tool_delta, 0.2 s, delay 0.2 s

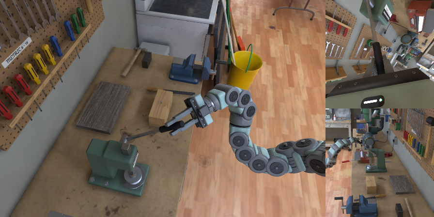R 34 642 411, -82 4 -58, 45 66 -60, 24. Base. Camera 1057, 1 79 61, 100 -1 0

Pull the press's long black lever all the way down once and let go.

R513542487506492483476 B500500500
